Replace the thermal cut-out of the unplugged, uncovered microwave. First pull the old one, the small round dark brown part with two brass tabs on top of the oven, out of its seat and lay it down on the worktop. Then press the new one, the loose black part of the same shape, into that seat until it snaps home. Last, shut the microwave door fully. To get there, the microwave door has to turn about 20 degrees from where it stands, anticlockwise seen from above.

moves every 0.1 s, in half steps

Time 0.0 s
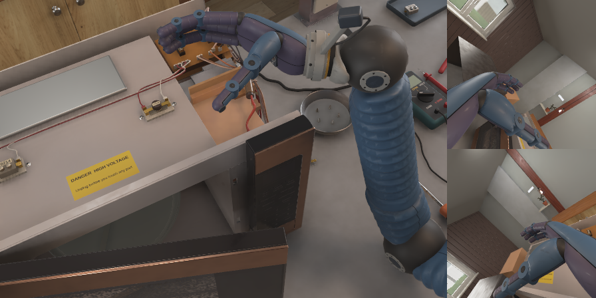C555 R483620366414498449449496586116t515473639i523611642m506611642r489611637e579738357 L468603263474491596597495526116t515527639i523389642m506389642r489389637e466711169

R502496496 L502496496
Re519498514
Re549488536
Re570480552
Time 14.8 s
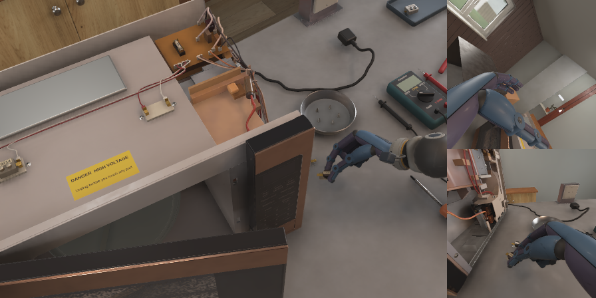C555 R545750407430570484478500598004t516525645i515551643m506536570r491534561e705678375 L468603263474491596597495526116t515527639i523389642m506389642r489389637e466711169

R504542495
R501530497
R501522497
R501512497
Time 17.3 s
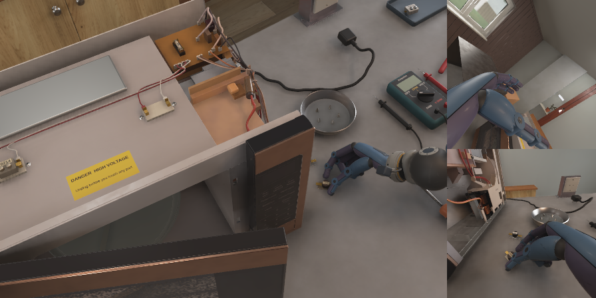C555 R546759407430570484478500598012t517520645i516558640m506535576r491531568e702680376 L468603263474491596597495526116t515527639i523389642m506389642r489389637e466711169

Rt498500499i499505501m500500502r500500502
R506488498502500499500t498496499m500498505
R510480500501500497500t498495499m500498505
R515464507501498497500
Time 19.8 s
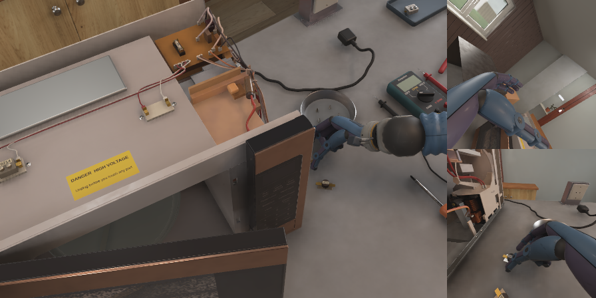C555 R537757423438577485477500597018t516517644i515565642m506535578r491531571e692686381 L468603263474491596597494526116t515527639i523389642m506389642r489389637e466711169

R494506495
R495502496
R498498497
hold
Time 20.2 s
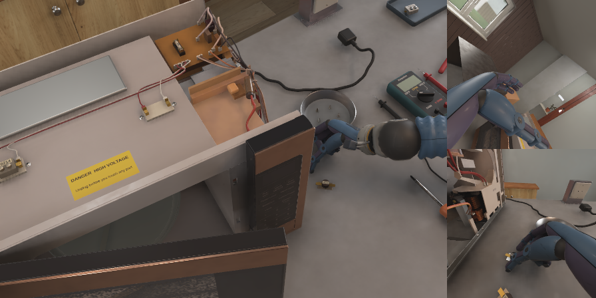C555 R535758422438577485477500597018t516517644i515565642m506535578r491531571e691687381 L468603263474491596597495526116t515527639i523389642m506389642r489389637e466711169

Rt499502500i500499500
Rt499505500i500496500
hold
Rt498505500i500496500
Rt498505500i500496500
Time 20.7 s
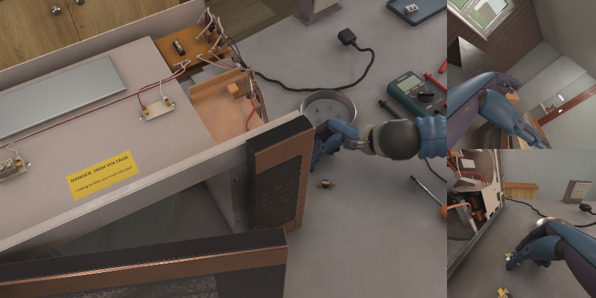C555 R535758422438577485477500597013t516520645i515562642m506535579r491531571e691687381 L468603263474491596597495526116t515527639i523389642m506389642r489389637e466711169

Rt499505500i500496500
Ri500495500
Rt499504500i500495500
Rt499504500i500495500
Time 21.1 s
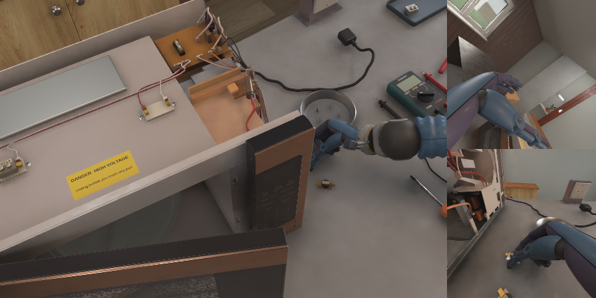C555 R535758422438577485477500597008t516523645i515557642m506535579r491531571e691687381 L468603263474491596597495526116t515527639i523389642m506389642r489389637e466711169

Rt499504500i500498500
Rt499502500i500497499
Rt499507500i501492497m501500499r500500497
Rt499512500i501488495m501500496r500500496
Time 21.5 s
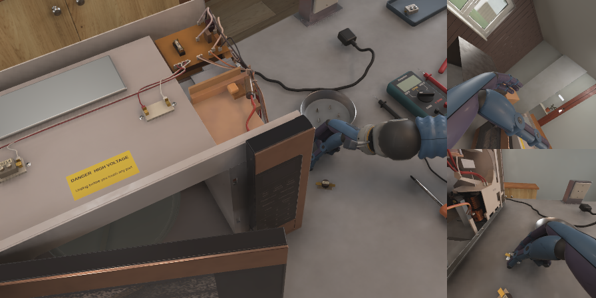C555 R535758422438577485477500597006t516524645i515556642m506535578r491531570e691687381 L468603263474491596597495526116t515527639i523389642m506389642r489389637e466711169

hold
Rt499513500i501488496m500500496r500501496
Rm500500496r500501496
Rt498507500i501493498m500500496
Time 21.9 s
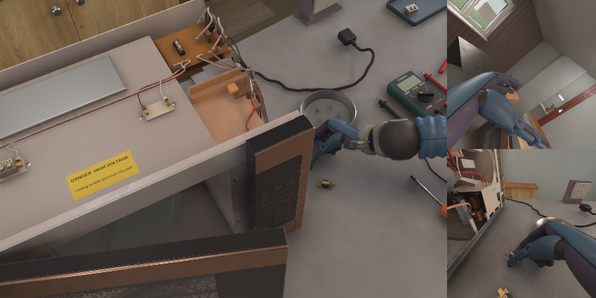C555 R535758422438577485477500597003t517527645i515554642m506535576r491532564e691687381 L468603263474491596597495526116t515527639i523389642m506389642r489389637e466711169

R501488497t498503499i501496498m500500496r500501497
R501478497r500501497
R501466497m501500496r500501498
R502458496i500496499m501500496
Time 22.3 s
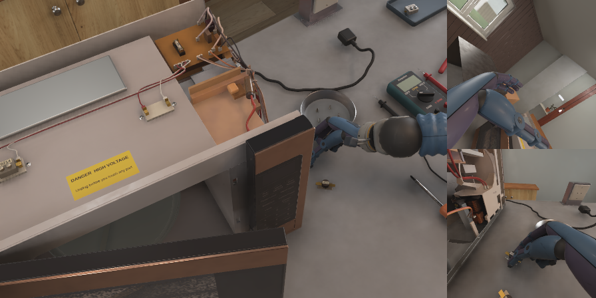C555 R535756422438577485477500597005t516526644i515554642m506536574r491533561e691686381 L468603263474491596597495526116t515527639i523389642m506389642r489389637e466711169

R502462496
R502470499
R502480499
R502488499
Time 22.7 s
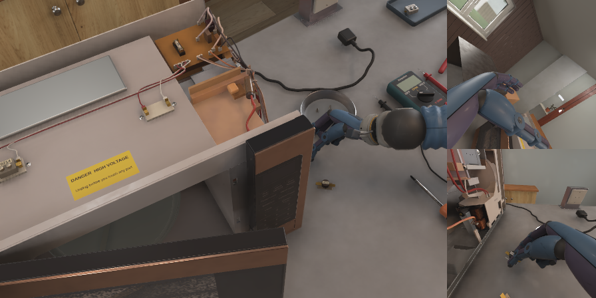C555 R535749422438577485477500597004t516526644i515555642m506536573r491534561e692685381 L468603263474491596597495526116t515527639i523389642m506389642r489389637e466711169

R501492497
hold
hold
hold
R499486496
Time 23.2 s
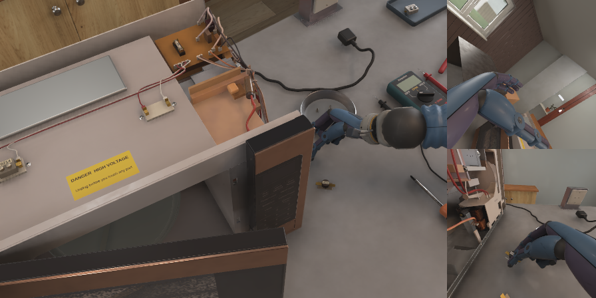C555 R535749423438577485477500597004t516526644i515555642m506536573r491534561e692685381 L468603263474491596597495526116t515527639i523389642m506389642r489389637e466711169

R498474497
R495452496501496502500
R492432496501494502500
R491412494501494502500
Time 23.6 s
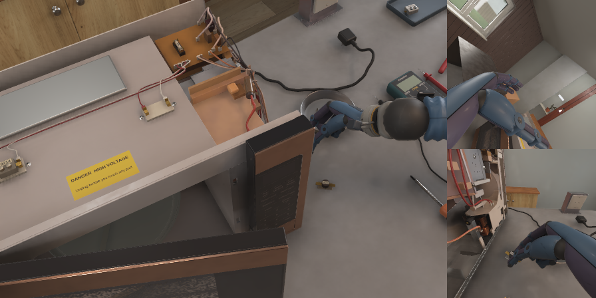C555 R534740422438577484475500597004t516526644i515555642m506536573r491534561e693684381 L468603263474491596597495526116t515527639i523389642m506389642r489389637e466711169

R488396494501492502500
R487388495503490501500
R485386496503490501500
R485384496502490503500
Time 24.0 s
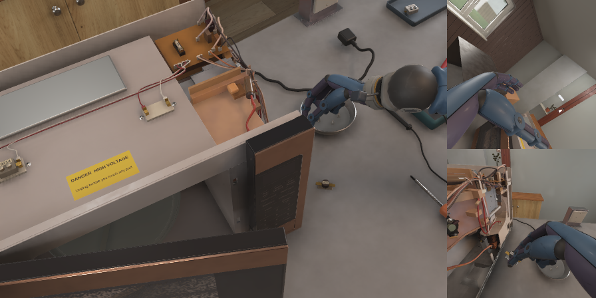C555 R531718422438577481469498595004t516526644i515555642m506536573r491534561e692682381 L468603263474491596597495526116t515527639i523389642m506389642r489389637e466711169

R485386493502490503500
R487386492501492502500
R485384493501492502500e466496511 Le502502506
R480386492504490502500
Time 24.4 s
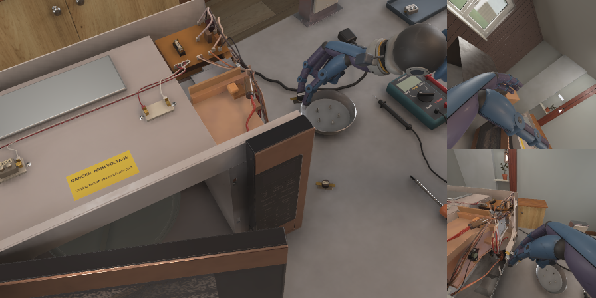C555 R528695421439576478463497593004t516526644i515555642m506536573r491534561e688682383 L468603263474491596597494526116t515527639i523389642m506389642r489389637e466711169

R472376490504488502500
R460386488504488502500
R449402486501488502500
R436410481501488502500
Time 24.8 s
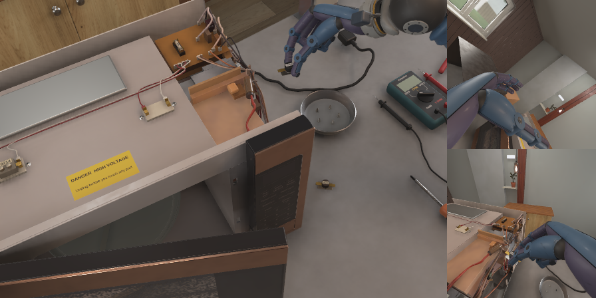C555 R520672419440576474455495589004t516526644i515555642m506536573r491534561e674682386 L468603263474491596596494526116t515527639i523389642m506389642r489389637e466711169

R424420477504490502500
R413438475504490502500
R404454474502490503500e393492510
R396472472502490503500
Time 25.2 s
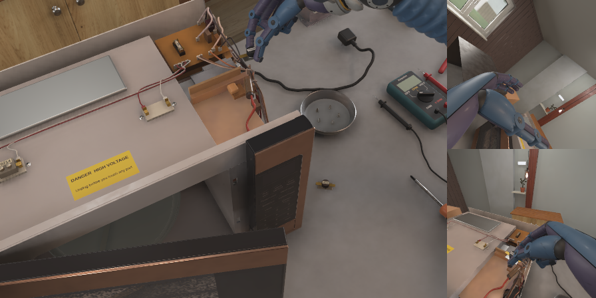C555 R504660415441575471448493585004t516526644i515555642m506536573r491534561e652681390 L468603263474491596596494526116t515527639i523389642m506389642r489389637e466711169

R395482470504490502500
R392492470504492502500i501494497
R395496470502492503500
R398500471502492503500t498504500i501494498e400496489
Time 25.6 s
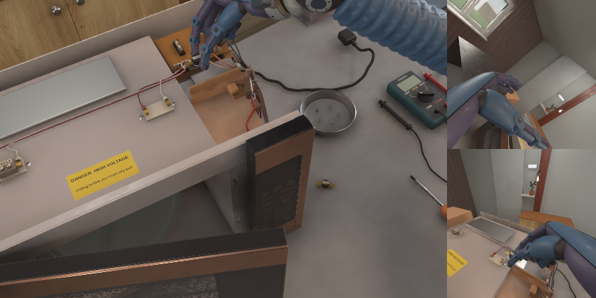C555 R478657409443575467441491581004t516526644i515555642m506536573r491534561e629680389 L468603263474491596596494526116t515527639i523389642m506389642r489389637e466711169

R404506474504492502500t498505500i501493498m500500496r500501500
R424526477503494501500t498504500i501494498
R450544484501496502500t498503500i500495498
R477556491
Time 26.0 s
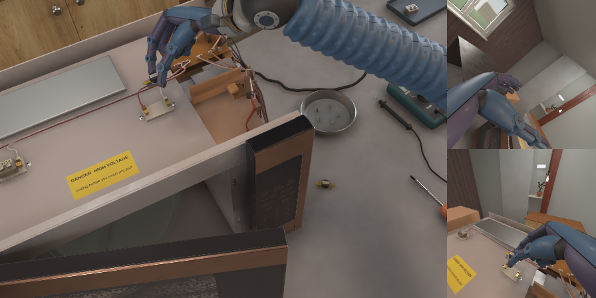C555 R461663404444575465437489577005t516526644i515554642m506536572r491535561e615681386 L468603263474491596596494526116t515527639i523389642m506389642r489389637e466711170

R495558496t499504500
R503544498
R502530496m501499498
R501516494e500504500
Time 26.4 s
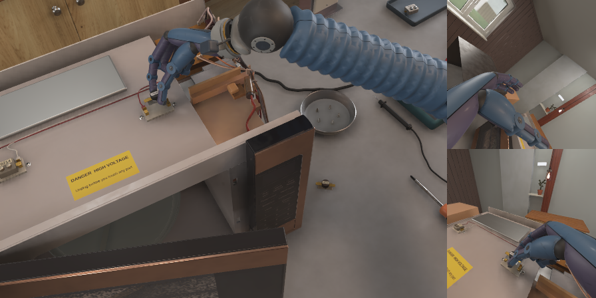C555 R460674404444575465438489577005t516526644i515554642m506536572r491535561e617686387 L468603263474491596597495526116t515527639i523389642m506389642r489389637e466711170

R501506494
hold
R501500497
R501496497
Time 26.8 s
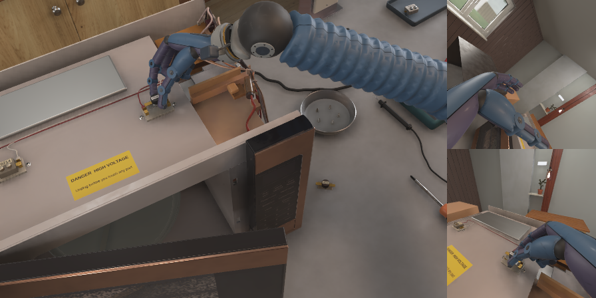C555 R460676404444575465438489577005t516525644i515554642m507536572r491535561e618686387 L468603263474491596597495526116t515527639i523389642m506389642r489389637e466711169

hold
hold
hold
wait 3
R499496496
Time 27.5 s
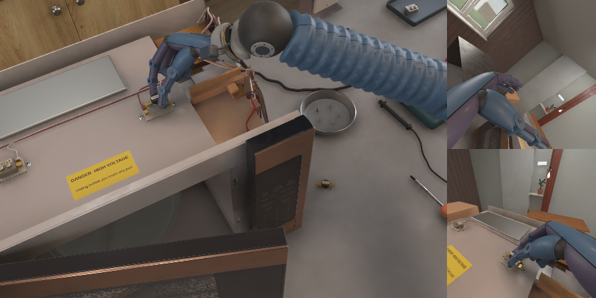C555 R460676404444575465438489577005t516525644i515554642m507536572r491535561e618686387 L468603263474491596597495526116t515527639i523389642m506389642r489389637e466711169

hold
hold
hold
R501496497499502498500
R501496497495502496500
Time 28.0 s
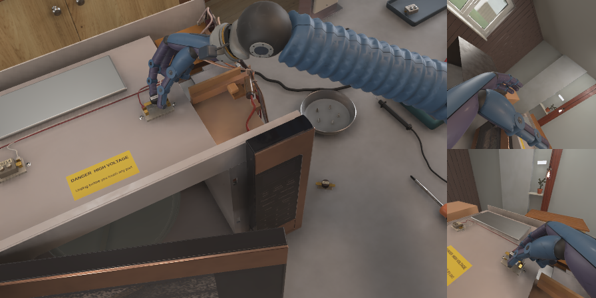C555 R460676404444575465438490578005t516525644i515554642m507536572r491535561e618686387 L468603263474491596597495526116t515527639i523389642m506389642r489389637e466711169

R501496497494502495500
R502496499494502495500
R501498497
R501500497
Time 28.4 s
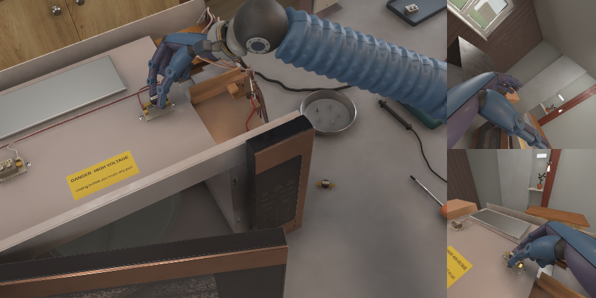C555 R460676404446575463439495579005t516525644i515554642m507536572r491535561e616685386 L468603263474491596597494526116t515527639i523389642m506389642r489389637e466711169

R502502496
R503504498
R503508498
R501510497
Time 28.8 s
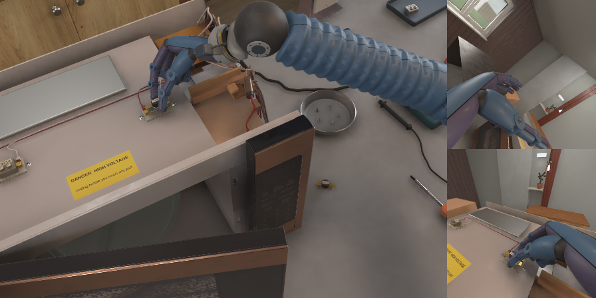C555 R460678405446576463439495579005t516525644i515554642m507536572r491535561e617686387 L468603263474491596597495526116t515527639i523389642m506389642r489389637e466711169

R499508496
R501504494
R502502496
R502502496
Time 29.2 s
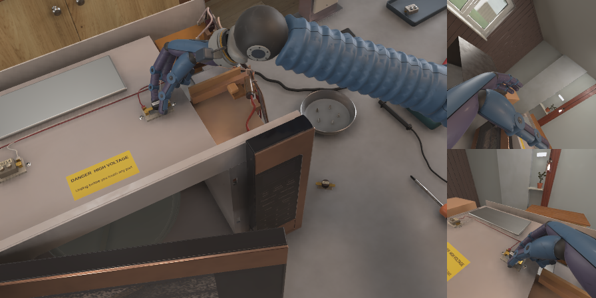C555 R460680405446575463439495579005t516525644i515554642m507536572r491535561e617687387 L468603263474491596597495526116t515527639i523389642m506389642r489389637e466711169

hold
Rt498505500i501496499
Rt498506500i501494498m500500497
Rt498508500i501493498m500500496r500500499
Rt498511500i501490497
R499500496t499520499i502483493
R499504496t500527498i503477489r500501499
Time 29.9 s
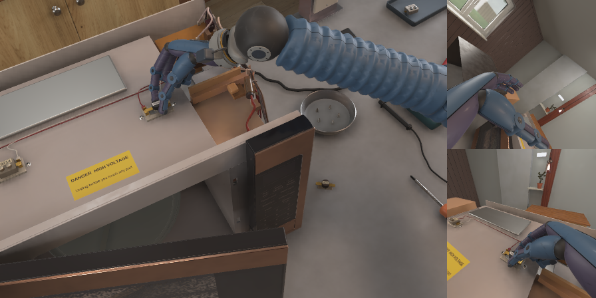C555 R460680405446575463439495579003t516527645i515553642m506536571r491535560e617687387 L468603263474491596597495526116t515527639i523389642m506389642r489389637e466711169

R499510496t500527497m500500496
R499516496t500528497i503476489r500501499
R499524496r500500499
R497528495m501500497
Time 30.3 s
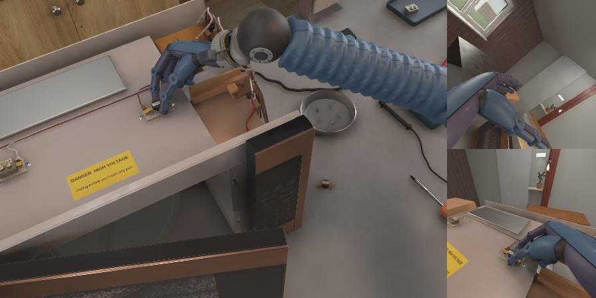C555 R461681405445575463439494579001t518529645i518553642m506536569r491536558e618688387 L468603263474491596597495526116t515527639i523389642m506389642r489389637e466711169

R495532493t499527497i501475488r500500499
R494534492
R493536493
hold
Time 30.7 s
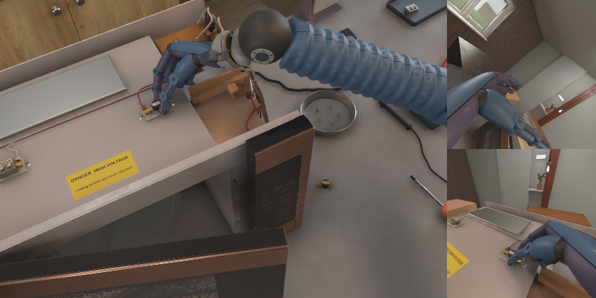C555 R461681405444574463439493579000t517529645i514552641m507537568r491536558e618689387 L468603263474491596596495526116t515527639i523389642m506389642r489389637e466711169

hold
R494536495
R494528495
R495518493
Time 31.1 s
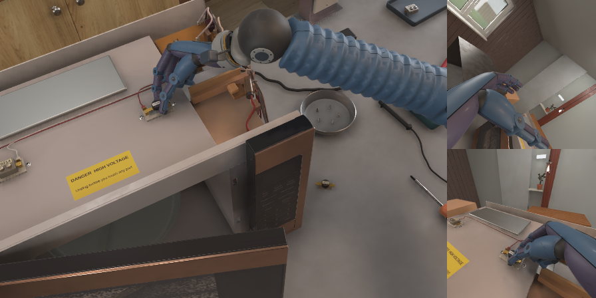C555 R461681405445574463438493579000t517529645i514551641m507537568r491536558e618689387 L468603263474491596597495526116t515527639i523389642m506389642r489389637e466711170

R495510493
R495502493
R495498493
R497496492
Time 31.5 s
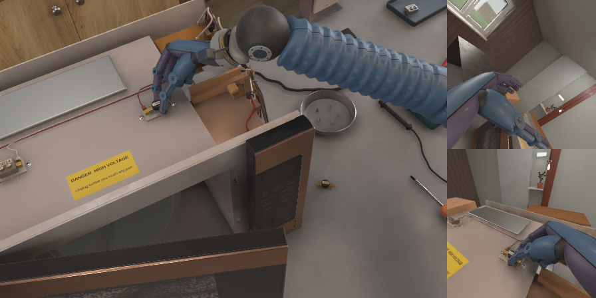C555 R460681405446575463438495579000t517528645i514551641m507536567r491536558e617688387 L468603264474491596597495526116t515527639i523389642m506389642r489389637e466711170

R497494492
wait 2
R497494492
R497492492
R497490492
hold
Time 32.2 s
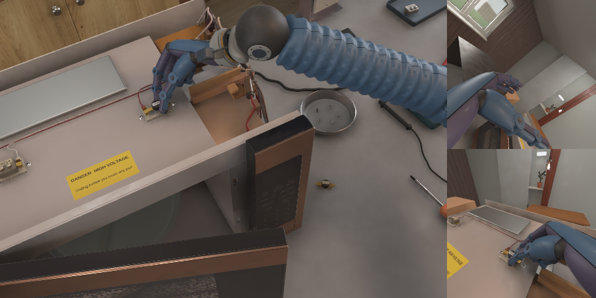C555 R460681405446576463439495579000t516529645i514551641m507536567r491536558e617688387 L468603263474491596597495526116t515527639i523389642m506389642r489389637e466711169

R497490492
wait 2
R497492492
R497494492t501520498i503483492
Rt500507500i501494498
Rt500499500i500501500m500500499
Rm500500499
Rm500500499
Rt499500500i500500499m500500499
Rt499498501i500502500m501500500
Rt499493500i500509500m500500502r500498504
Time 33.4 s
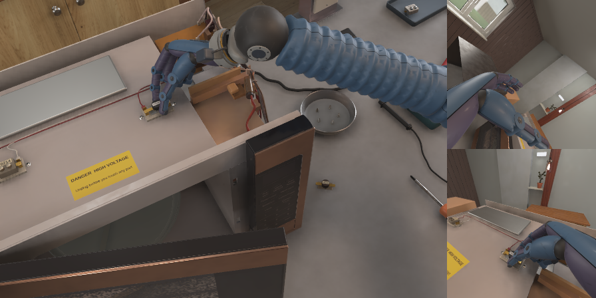C555 R460680405446576463439495579004t516526645i514554641m506536568r491536558e617688387 L468603263474491596597495526116t515527639i523389642m506389642r489389637e466711169

Rt499488499i501513500m500499506r500498506
Rt498487499i501510501m500499505r500498507
R502496499t498495500i501503501m500497506r500499507
Rt498502500m500498505r500498506
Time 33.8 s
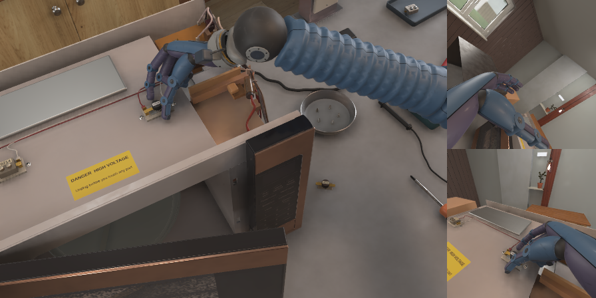C555 R460680404446576463439495579022t516513645i515567642m506534573r491533566e617688386 L468603263474491596597494526116t515527639i523389642m506389642r489389637e466711169

Rt499504500m501498505r500499504
Rm501500503r500499502
R501494494m500500503
R502486496m500500503e497490499
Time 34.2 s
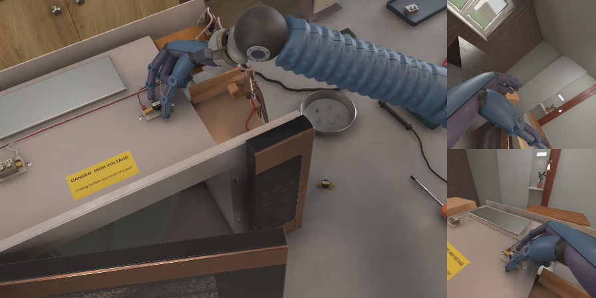C555 R460680404446575463439495579018t517516645i515565642m506534575r491531570e617688386 L468603263474491596597495526116t515527639i523389642m506389642r489389637e466711169

R506476498503502501500m500500503e500488500
R511458502506502501500
R514440500508502502500
R520422498509506503500m500500503
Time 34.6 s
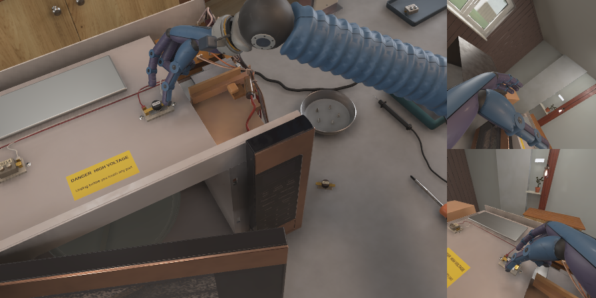C555 R462671406445576467440491580018t517517645i515565642m506534575r491531570e618684387 L468603263474491596597495526116t515527639i523389642m506389642r489389637e466711170

R528412488512508504500
R537418462515508504500
R543436432517508503500m501500503e531478506
R546460412516508501500
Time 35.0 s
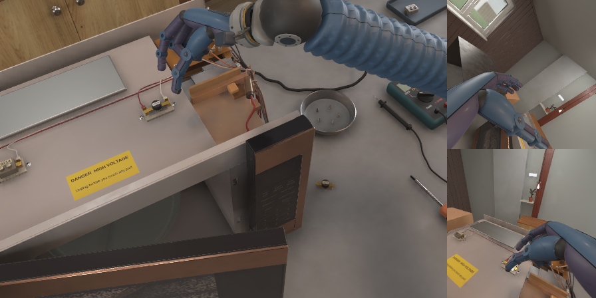C555 R470656397441578479446480582018t517517645i515565642m506535577r491531570e623679388 L468603263474491596597495526116t515527639i523389642m506389642r489389637e466711169

R544478402514506503500
R542490398512506504500m500500503
R539492398511506502500
R541492397511506502500e513494501
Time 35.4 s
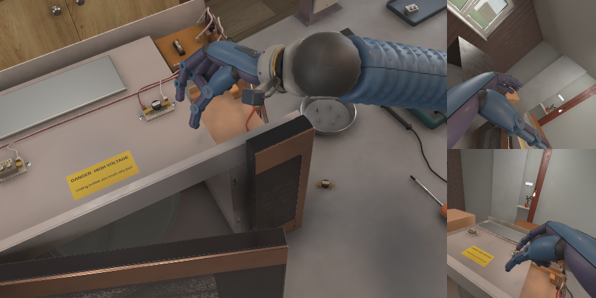C555 R479655376438578490451471582018t517517645i515565642m506535577r491531570e629678389 L468603263474491596597495526116t515527639i523389642m506389642r489389637e466711169

R541490397513506501500e508492502
R541492397513504501500e500494500
R541492397511504502500e494494499
R541492397511506502500e483490497
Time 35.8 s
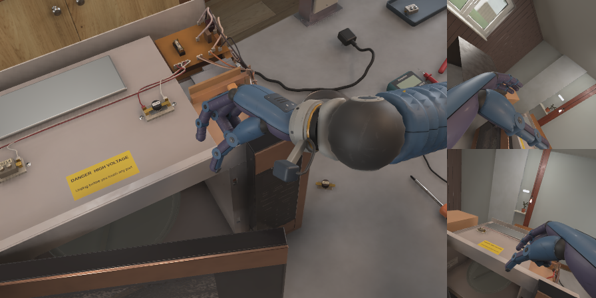C555 R486654358436577499455463581018t517517645i515565642m506535577r491531570e630676389 L468603263474491596597495526116t515527639i523389642m506389642r489389637e466711170

R540492400513506501500e475488495
R536492407511506502500e472486495
R532494420508504502500
R526492436507502500500
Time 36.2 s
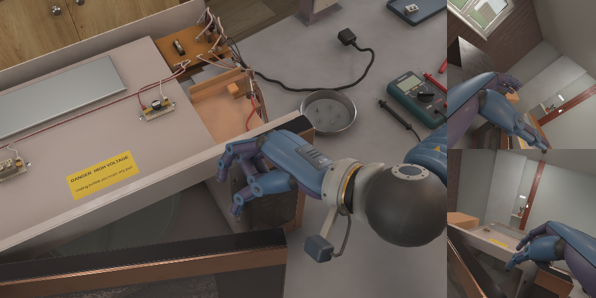C555 R495652338435575509459455580018t517517645i515565642m506535577r491531570e626673388 L468603263474491596597495526116t515527639i523389642m506389642r489389637e466711170

R520496452506502498500
R513496467504502499500
R507494478
R506496484
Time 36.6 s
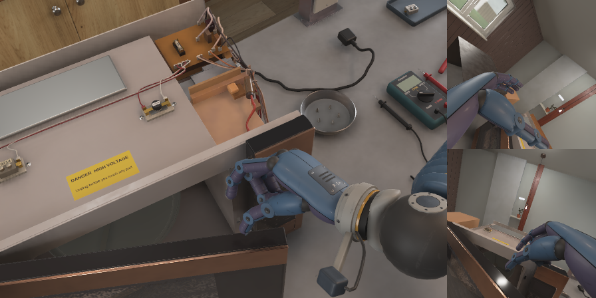C555 R497652332435575511460453579018t517517645i515565642m506535577r491531570e622672387 L468603263474491596597495526116t515527639i523389642m506389642r489389637e466711170

R504496488500500500500
hold
hold
R502496496
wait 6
Rt498499500i500502500m500500503
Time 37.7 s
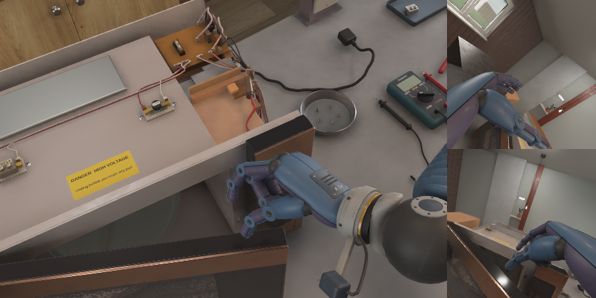C555 R497652331435575511460453579018t517517645i515565642m506535577r491531570e621672387 L468603263474491596597495526116t515527639i523389642m506389642r489389637e466711170

Rt498490500i501513502m500501516r500499506
Rt498478500i503529502m498517543r499504532
Rt499464496i506538500m498549558r498529557
Rt500469495i507530498m500564544r497568556
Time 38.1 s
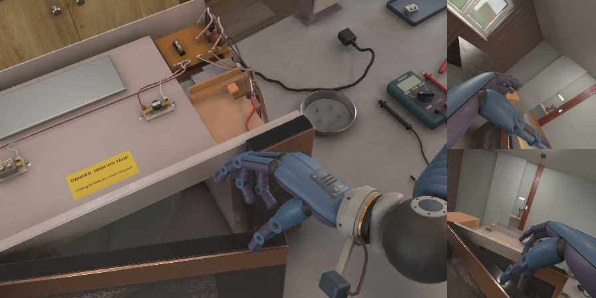C555 R497652331435575511460453579082t515488644i520602644m504568635r489547621e621672387 L468603263474491596597495526116t515527639i523389642m506389642r489389637e466711170

Rt500478494m502554518r499572531
Rm502529502r501539507
Rm501512499r501519498
hold
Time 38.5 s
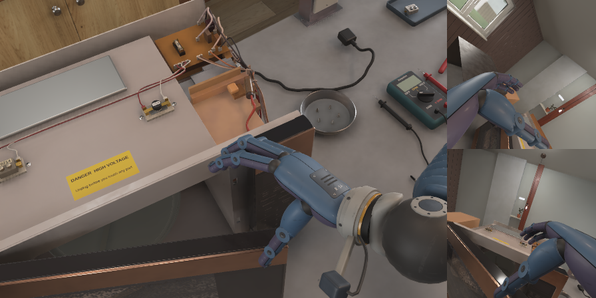C555 R497652331435575511460453579116t515473639i523611643m506610642r490608638e621672387 L468603263474491596597495526116t515527639i523389642m506389642r489389637e466711170

R502502496t500506502i500497500m500495500r500498499
R501510494t500509503i500493500m500491500r500490500
R502526492t500510502i500491500m500489500r500489500
R503544486i500490500m500495500r500496500e506516501
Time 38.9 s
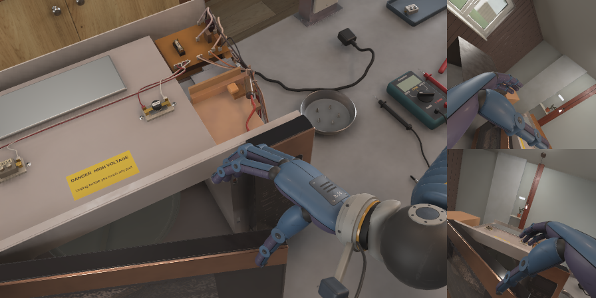C555 R497655331435575511460453579106t515481641i523603643m506601642r490600637e622673387 L468603263474491596597495526116t515527639i523389642m506389642r489389637e466711170

R502556492503500501500t500505500i500496500m500496500r500497500
R499558506i500496500
R496546529t500500499
R494522555t500499499
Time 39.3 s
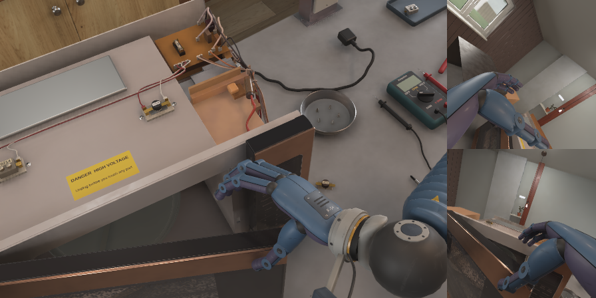C555 R497668335435575512460452579097t516485642i523597643m506597642r490597637e626679388 L468603263474491596597494526116t515527639i523389642m506389642r489389637e466711170

R492504569
R490498574t499502500e544504504
R488496574
R485494573t499501500
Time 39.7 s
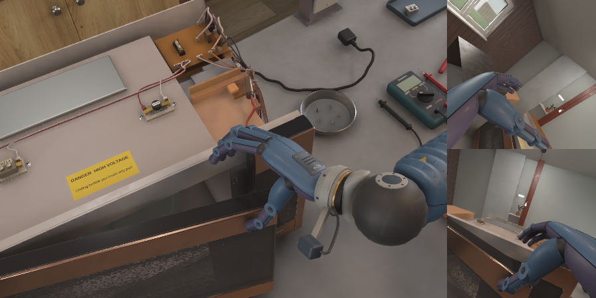C555 R494668351435575512460453579096t516485641i523596643m506597642r490597637e636680389 L468603263474491596597495526116t515527639i523389642m506389642r489389637e466711170

R483498567t499501500
R483500563497500499500
R483502550489500495500t499500500i500498500m500497500r500496500
R489502534479502490500t500499500i500496500m500495500r500495500
